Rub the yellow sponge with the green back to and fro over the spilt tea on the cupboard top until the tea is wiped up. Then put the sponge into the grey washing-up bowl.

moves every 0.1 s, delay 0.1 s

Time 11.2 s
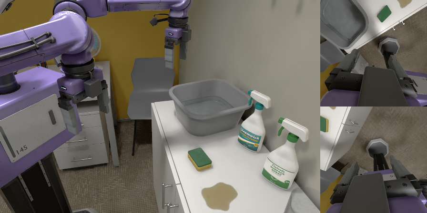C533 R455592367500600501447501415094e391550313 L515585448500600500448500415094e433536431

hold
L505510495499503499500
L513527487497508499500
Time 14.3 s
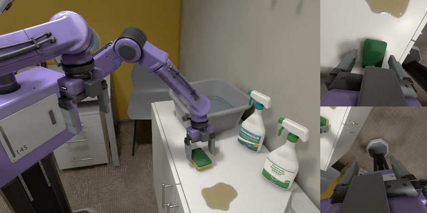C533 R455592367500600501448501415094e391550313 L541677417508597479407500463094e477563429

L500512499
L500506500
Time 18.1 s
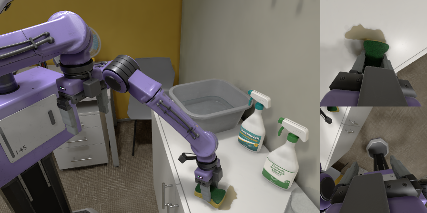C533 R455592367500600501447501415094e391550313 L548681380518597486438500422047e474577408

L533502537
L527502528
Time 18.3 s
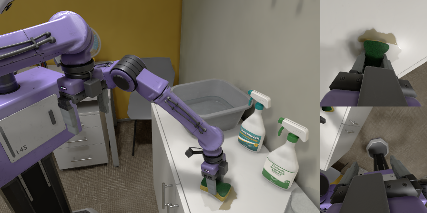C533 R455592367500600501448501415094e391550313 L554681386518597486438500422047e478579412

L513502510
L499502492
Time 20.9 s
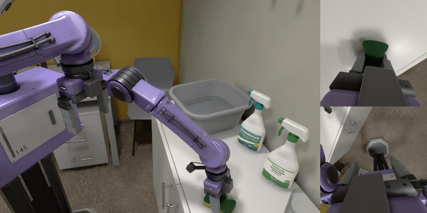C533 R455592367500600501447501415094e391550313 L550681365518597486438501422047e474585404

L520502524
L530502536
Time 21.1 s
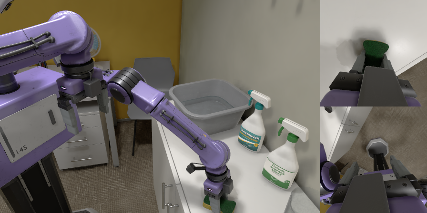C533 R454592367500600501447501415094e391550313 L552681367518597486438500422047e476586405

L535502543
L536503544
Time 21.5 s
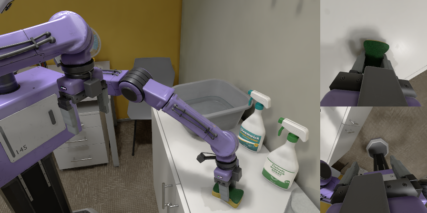C533 R455592367500600501448501415094e391550313 L563681380518597486438500422047e483590413

L516502521
hold
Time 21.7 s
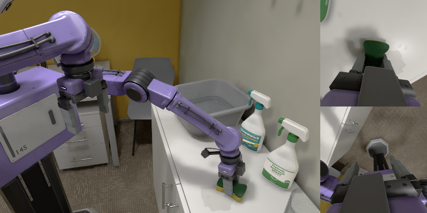C533 R455592367500600501448501415094e391550313 L566681384518597486438500422047e485592416

hold
hold
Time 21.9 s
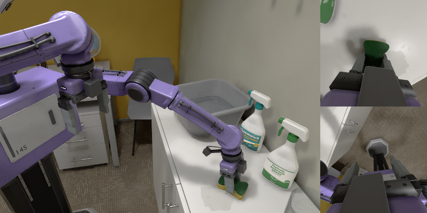C533 R455592367500600501448501415094e391550313 L567681385518597486438500422047e485592416

hold
L500486508
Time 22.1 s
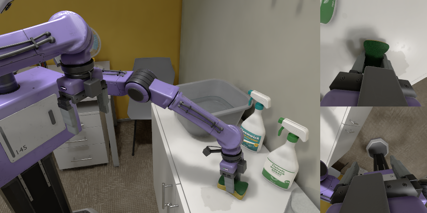C533 R455592367500600501448501415094e391550313 L567680385518597486438500422047e485592416

L499468515
L498451525501500500500
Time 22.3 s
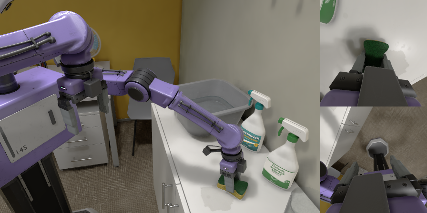C533 R455592367500600501448501415094e391550313 L567677386518597486438500422047e484588417

L495444531501499500497
L493444538e486452515
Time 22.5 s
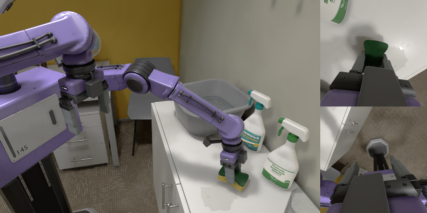C533 R455592367500600501448500415094e392550313 L567668391518597486438500421045e483580419

L492447542501500500497e485455518
L493451546e485459521
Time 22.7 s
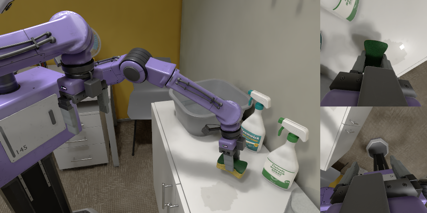C533 R455592367500600501447501415094e391550313 L565659398518597487439501421044e480572422

L493454549e485463524
L493456553500499501500
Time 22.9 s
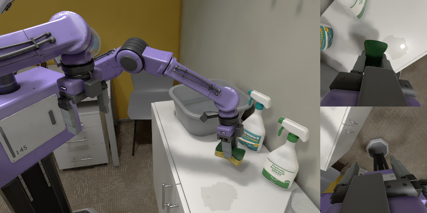C533 R455592367500600501447501415094e391550313 L564651406518597487438501421044e477566426

L492459555
L491463558
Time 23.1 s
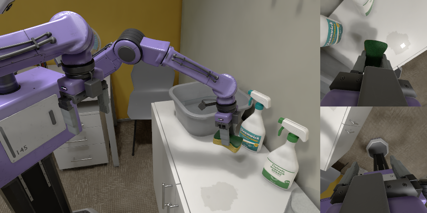C533 R455592367500600501447501415094e391550313 L563644415518597487439501421043e475560430

L491468559501500500500
L492475563
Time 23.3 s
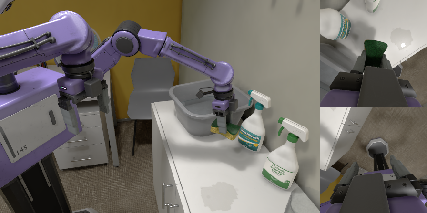C533 R455592367500600501447501415094e391550313 L562638425518597487439501421043e473556436

L492481564
L493489566
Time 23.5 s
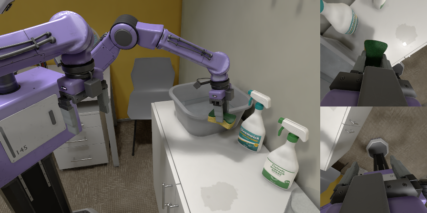C533 R455592367500600501447501415094e391550313 L560634435518598488439501421043e471553441

L494496566500499500500
L495505566e500499530
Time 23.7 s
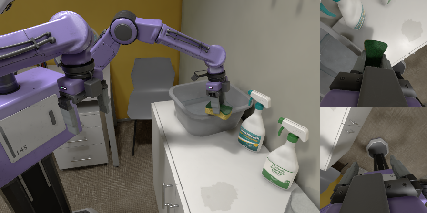C533 R455592367500600501447501415094e391550313 L559633446518597487439501421043e470552447

L496514565
L498524561
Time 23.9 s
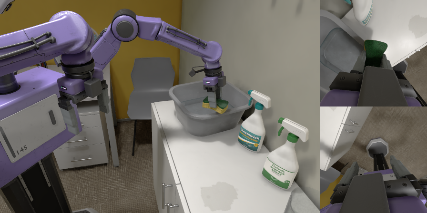C533 R455592367500600501447501415094e391550313 L559635457518597487439501420043e471552452

L500533557500499500500
L503542551
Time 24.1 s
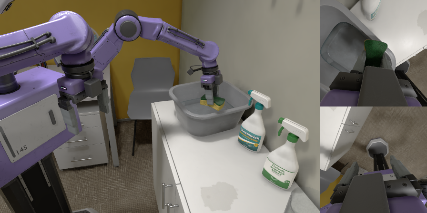C533 R455592367500600501447501415094e391550313 L559639467518597487440501420043e472554458

L504548545
L506550538
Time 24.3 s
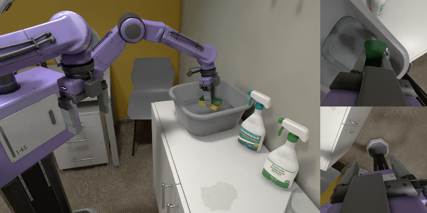C533 R455592367500600501447501415094e391550313 L559647476518597487440501420043e476558463

L506549532
L506544527
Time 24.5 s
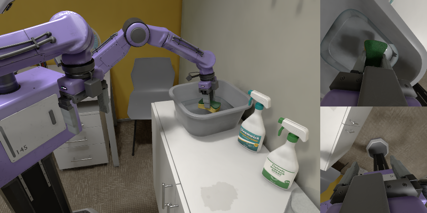C533 R455592367500600501448501415094e391550313 L560656481518598487440501420043e479564467

L505539523
L504533518
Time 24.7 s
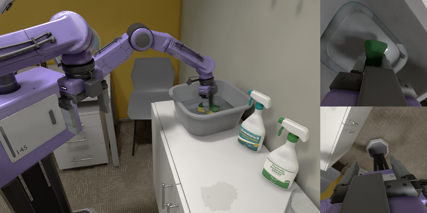C533 R455592367500600501447501415094e391550313 L561663486518598487440501420043e481569470

L503527514
L502517509
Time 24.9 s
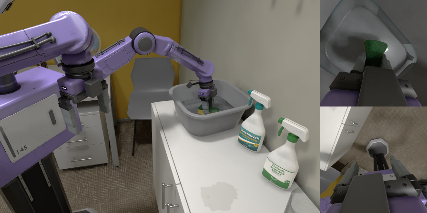C533 R455592367500600501448501415094e391550313 L562668488518598487440501420043e483573471

hold
hold
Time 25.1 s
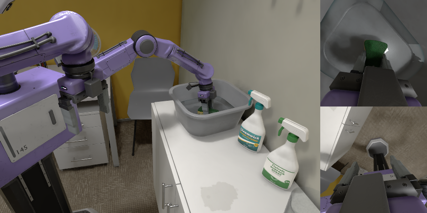C533 R455592367500600501447501415094e391550313 L562670490518597487440501420043e483575472

hold
hold
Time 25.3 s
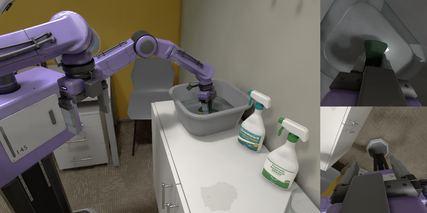C533 R455592367500600501447501415094e391550313 L562670489518597487440501420043e483575472

hold
L500500500501499500540
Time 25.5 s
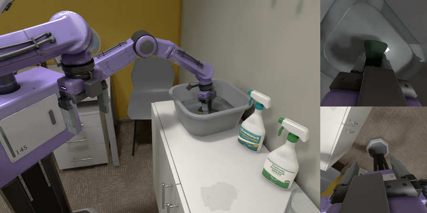C533 R455592367500600501447501415094e391550313 L562670489519597487440501420043e483574472

L500500500501499500540
L500500500500500500528
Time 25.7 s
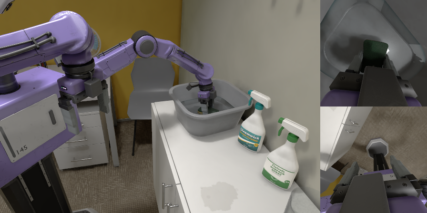C533 R455592367500600501447501415094e391550313 L562670490519598488441502419084e484574472

hold
L499492496500500500508
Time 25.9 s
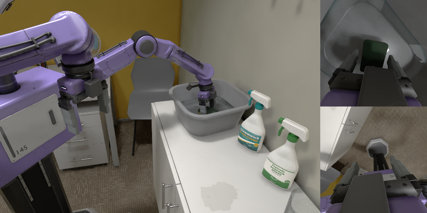C533 R455592367500600501447501415094e391550313 L562670489519598488440501420086e484575472

L497478488500500500500
L494461478
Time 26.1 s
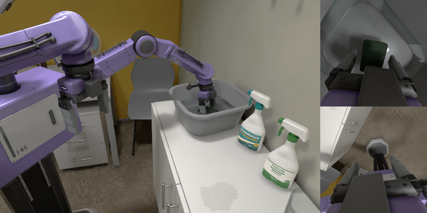C533 R455592367500600500447500415094e391550313 L562668489519598488441501420094e483573471

L492448470e483462478
L491443466
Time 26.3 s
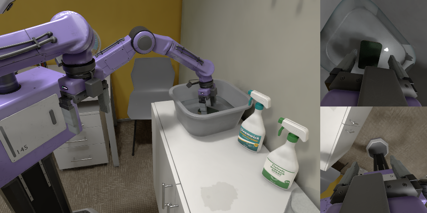C533 R455592367500600500447500415094e391550313 L561660484519597488440502420094e480566468

L492443463
L494449461
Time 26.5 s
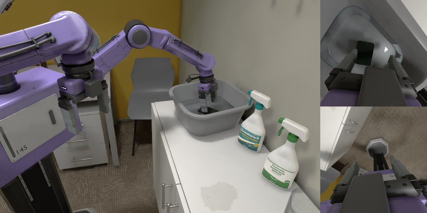C533 R455592367500600501447501415094e391550313 L559650478519597488441502420094e477560464

L496457461
L497469468
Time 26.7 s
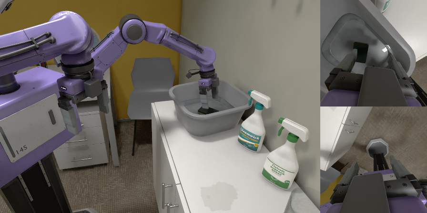C533 R455592367500600501447500415094e391550313 L559642471519597488441502420094e473555460

L498482480500501500500
L499493491
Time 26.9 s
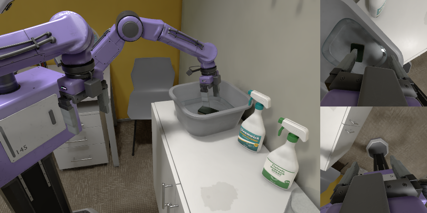C533 R455592367500600501448501415094e391550313 L558638467519598488440502420094e472553457

hold
hold
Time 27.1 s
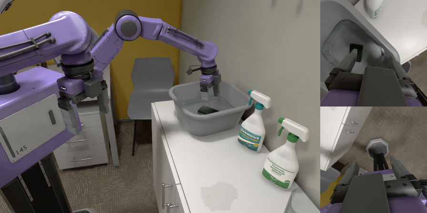C533 R455592367500600501447501415094e391550313 L558638466519597488440502420094e471553457

hold
L500500500
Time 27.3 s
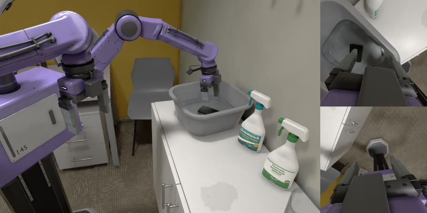C533 R455592367500600500448500415094e391550313 L558638466519597488440502420094e472553457

hold
hold
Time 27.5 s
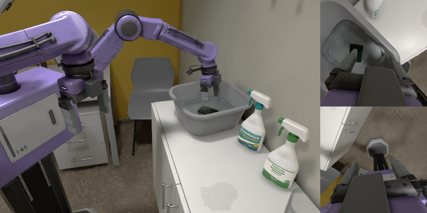C533 R455592367500600501448501415094e391550313 L558638466519597488440502420094e472553457

hold
hold
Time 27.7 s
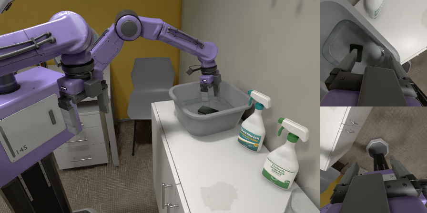C533 R455592367500600501447501415094e391550313 L558638466519597488440502420094e472553457

hold
hold
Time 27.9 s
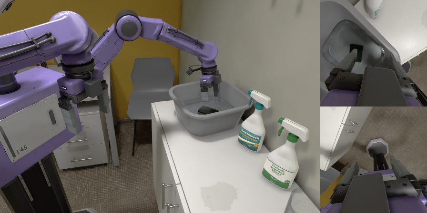C533 R455592367500600501447501415094e391550313 L558638466519597488440502420094e472553457

hold
hold
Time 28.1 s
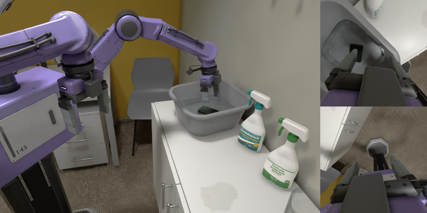C533 R455592367500600501447501415094e391550313 L558638466519597488440502420094e472553457

hold
hold
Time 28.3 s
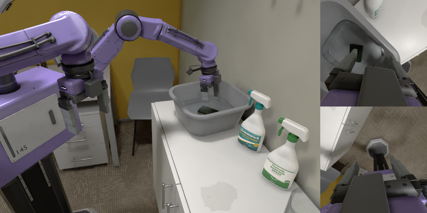C533 R455592367500600501447501415094e391550313 L558638466519597488440502420094e472553457

hold
hold
